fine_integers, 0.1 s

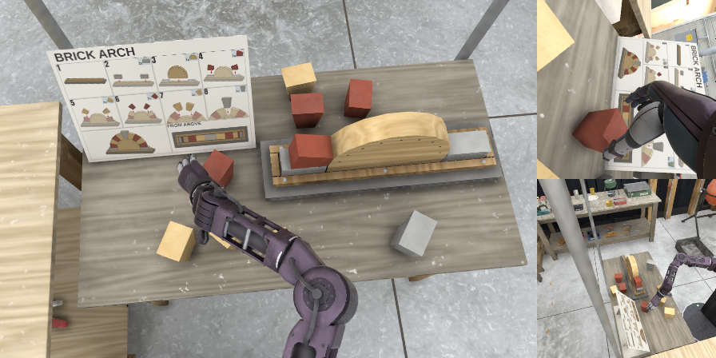R 650 -228 870, 32 -39 -87, 78 63 0, 76, tips 13 -5 105, 17 83 105, 3 83 105, -11 84 103, -23 83 89. Base. Camera 284 -253 1873, 30 -11 -95, -33 -94 0
65026,-22835,87030,11403,23957,-3016,7599,1264,-514,10480,1732,8342,10533,305,8349,10541,-1055,8399,10251,-2277,8266,8854,0,0,0

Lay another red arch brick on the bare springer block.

65572,-23404,85653,11402,23957,-3017,7598,1270,-510,10482,1727,8338,10535,301,8366,10541,-1051,8416,10248,-2294,8415,8856,-2,13,-1
